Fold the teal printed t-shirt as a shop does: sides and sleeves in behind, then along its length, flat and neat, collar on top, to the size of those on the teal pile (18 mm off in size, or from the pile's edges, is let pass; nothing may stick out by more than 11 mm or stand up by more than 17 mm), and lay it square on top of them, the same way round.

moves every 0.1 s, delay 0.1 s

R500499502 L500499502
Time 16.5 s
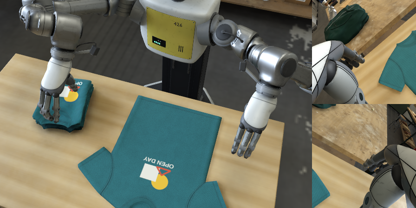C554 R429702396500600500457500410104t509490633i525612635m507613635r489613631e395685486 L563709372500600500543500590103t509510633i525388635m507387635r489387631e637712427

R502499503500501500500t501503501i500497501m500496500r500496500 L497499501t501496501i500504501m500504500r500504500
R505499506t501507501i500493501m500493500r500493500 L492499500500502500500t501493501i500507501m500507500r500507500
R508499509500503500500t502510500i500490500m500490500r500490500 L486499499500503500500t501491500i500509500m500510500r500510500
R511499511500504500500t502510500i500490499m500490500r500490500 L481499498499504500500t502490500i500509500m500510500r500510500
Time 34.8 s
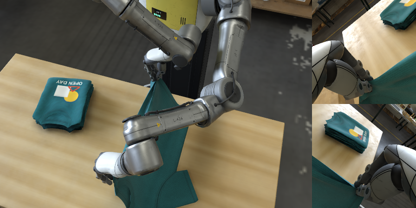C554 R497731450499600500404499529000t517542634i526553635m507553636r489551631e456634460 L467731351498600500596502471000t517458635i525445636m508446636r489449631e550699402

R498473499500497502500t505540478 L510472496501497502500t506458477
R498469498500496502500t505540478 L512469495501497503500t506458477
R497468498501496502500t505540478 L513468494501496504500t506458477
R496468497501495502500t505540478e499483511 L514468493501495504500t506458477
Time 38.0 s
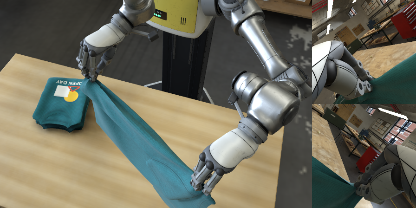C554 R452672394465588469435453440000t517543634i526552635m507553636r489551631e435606489 L523673318465588468564548560000t517458635i525445636m509445637r489449631e600693405

R482500471497491501500t505539478 L505498495498491501500t506457477
R482500471497490501500t505539479 L505499495498490501500t506457477
R483500471497490501500t505539479 L503499495498491501500t506457477
R484501471497491501500t505539479 L502499495498492501500t506457477
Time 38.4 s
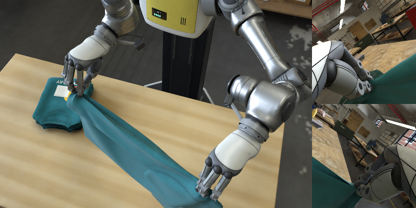C554 R445672381468587462445450433000t517543634i525552635m507553636r489551631e430611486 L526673315468586461554551567000t517458635i525445636m509445637r489449631e601695405

R484501471497491501500t505539478 L502499495498491501500t506457477
R484501470497491501500t505539478e492516489 L502500495498491501500t506457477
R484501470497492500500t505539479 L501500495498492501500t506457477
R486501470497492500500t505539479 L501500495498492501500t506457477
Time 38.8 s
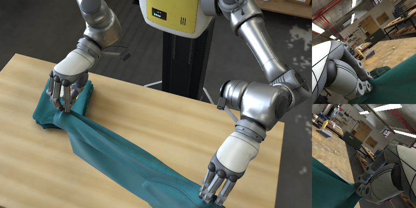C554 R439672367471585456455447428000t517543634i525551635m507553636r489551631e426617482 L527673312472585455544553572000t517459635i525445636m509445637r489449631e599697405

R486502470497491500500t505539479 L500500495498492501500t506457477
R486503469497491501500t505539479 L499501494498492501500t506457477
R487502470497492500500t505539479 L498501494498493500500t506457477
R488502473497493500500t505539479 L498500495499493500500t506457477
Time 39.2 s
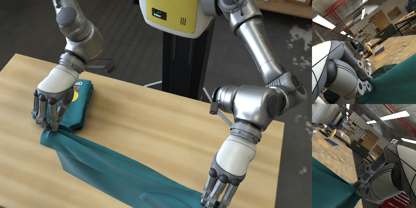C554 R433673353476583451465445424000t517543634i525551635m507553636r489551631e424625476 L527674308476583450535556575000t517459635i525445636m509445637r489449631e596699404

R490502476497494500500t505539479 L498500496499494500500t506457477i493525488
R492502480498494500500t505539479 L498500497498495500500t506457477
R493502483498495499500t505539479 L499500497499495500500t506457477
R494502486498496499500t505539479 L499501498499496500500t506457477m496516491
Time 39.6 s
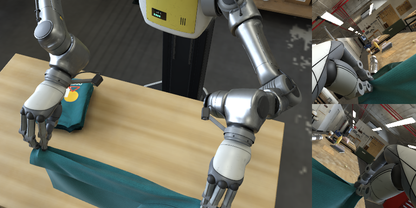C554 R429674342480583447471444423000t517543634i525551635m507553636r489551631e423633471 L527674306480582447529557577000t517459635i526446636m509445637r489449631e592700404

R495501489499497500500t505539479 L498500499499497500500t506457477
R497501493499498500500t505539479 L498500500t506457477
R498500496t505539479 L499499500500499500500t506457477
Rt505539479 Lt506457477
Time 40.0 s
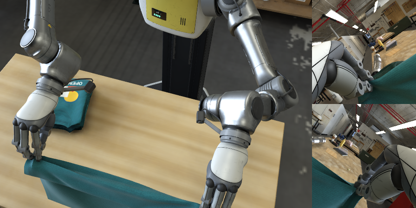C554 R428675337481582446474443422000t517543634i525551635m507554636r489551631e423637469 L526675304482582446526557578000t517458635i526446636m506446637r489449631e591701403

Rt505539479 Lt506457477
R500499503499499500500t505539479 Lt506457477
Rt505539479 Lt506457477
R499500502t505539479 Lt506457477
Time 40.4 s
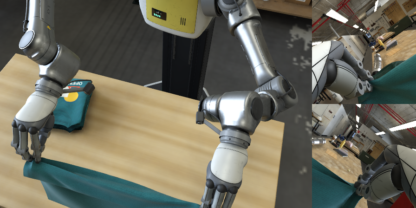C554 R428675336482582445475442422000t517543634i525551635m507554636r489551631e423637469 L526675304482582446525557578000t517458635i526445636m506446637r489449631e591701403

Rt505539479 Lt506457477
Rt505539479 Lt506457477
Rt505539479 Lt506457477
Rt505538479 Lt506457477
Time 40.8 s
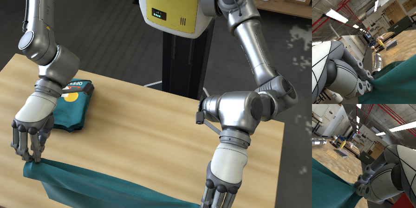C554 R427675336482582445475442422000t517544634i525552635m507554636r489551631e423637469 L526675304482582446525557578000t517458635i526445636m506446637r489449631e591701403

Rt505538479 Lt506457477
Rt505539479 Lt506457477
Rt505539479 Lt506457477
Rt505539479 Lt506457477
Rt505538479 Lt506457477
Rt505538479 Lt506457477
Rt505539479 Lt506457477
Rt505539479 Lt506457477
R500499503t505539479 L500499503t506457477
R501501505t505538479 L500500504t506457477
R501503507t505538479 L501502505t506457477
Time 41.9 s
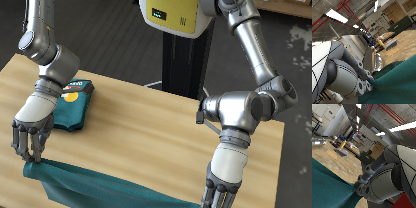C554 R428675336482582445475442422000t517543634i525552635m507554636r489551631e423637469 L527675304482582446525557578000t517458635i526445636m506446637r489449631e591701403

R501505508501500500500t505539479 L502503507t506457477
R502506510t505539479 L502505509t506457477
R503509512501500499500t505539479 L502507511t506457477e508507504
R504510514t505539479 L503510513t506457477
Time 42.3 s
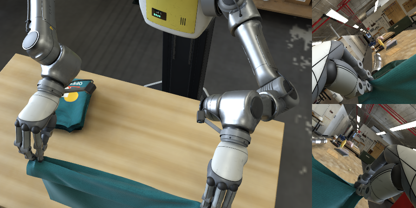C554 R428678339482582446474443422000t517544634i525552635m507554636r489551631e421635471 L527678307482582445525557578000t517458635i526445636m506446637r489449631e594704405

R504512516t505539479 L504512515501501500500t506457477
R505514518t505538479 L505514517t506457477
R506516519501500500500t505538479 L506515519501500500500t506457477
R506518520t505538479 L506517520t506457477
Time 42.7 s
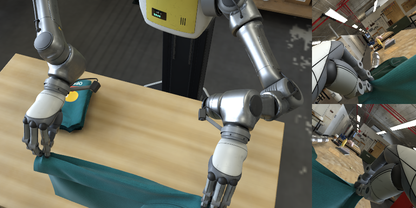C554 R431684345483582446474443422000t517543634i525551635m507554636r489551631e419633474 L529684313482582446526557578000t517458635i526445636m506446637r489449631e600709408

R505519521502500500500t505539479e497498503 L505518520501500499500t506457477
R506519521t505538479 L505518520502500499500t506457477
R506518521t505538479 L506518520t506457477
R506518521501500499500t505538479 L506518520t506457477
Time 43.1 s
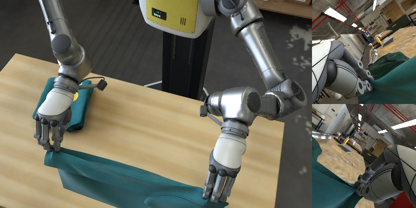C554 R433692353483583447474444421000t517544634i525551635m507554636r489551631e416631476 L532692321482583447526556579000t517458635i526445636m506446637r489449631e606716413

R506518521502500499500t505538479 L505518520501500499500t506457477
R506519521t505538479 L505518520502500499500t506457477
R505519521502501500500t505538479 L506518520t506457477
R506518520t505538479 L506518520t506457477
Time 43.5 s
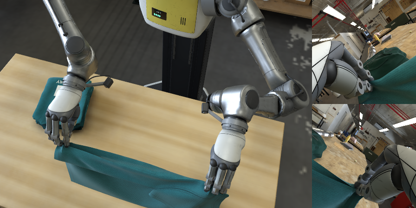C554 R436701362484584449474446420000t517544634i525551635m507554636r489551631e413632478 L535701330483584449526554580000t517458635i526445636m506446637r489449631e612722418

R506518520t505538479 L506518520502500499500t506457477
R506519520501500499500t505538479 L506518520t506457477
R506519520502500499500t505538479 L506518520t506457477
R505519521t505538479 L506518520502500500500t506457477e512510513
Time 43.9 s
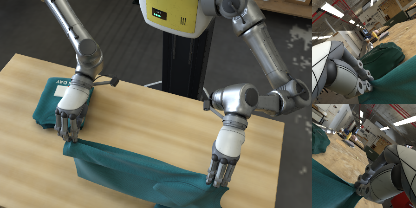C554 R439709370484585450473448419000t517544634i525551635m507554636r489551631e411634478 L537709338483585450526553581000t517458635i526445636m506446637r489449631e617728424

R505518520502500500500t505538479 L506518520t506457477e512508513
R506518520t505538479 L506518520502500499500t506457477e510510514
R506518520t505538479 L505518520t506457477e508511514
R506519520502500499500t505538479 L505518520501500499500t506457477
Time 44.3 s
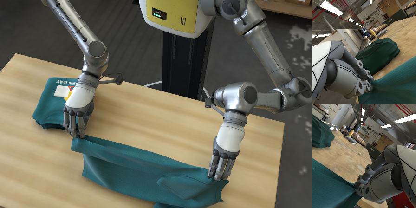C554 R441717379484586452473449418000t517544634i525551635m507554636r489551631e409637478 L540717346484586452526551582000t517458635i526445636m506446637r489449631e622732431

R506519520t505538479 L505519520502500499500t506457477
R506518520502500500500t505538479 L506519520t506457477
R506519520t505538479 L506519520502500499500t506457477
R506519520502500500500t505538479 L506518519t506457477
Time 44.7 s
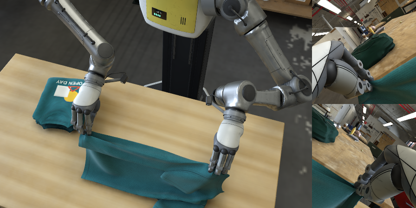C554 R444726387485587454473451417000t517544634i525551635m507554636r489551631e408640477 L543726354484587453527549583000t517458635i526445636m506446637r489449631e626737438

R506519520502500499500t505538479e500507496 L505518519502500500500t506457477
R505519520t505538479 L506518519502500500500t506457477
R505519519501500500500t505538479 L506518520502500499500t506457477
R506519519502500500500t505538479 L506519520t506457477
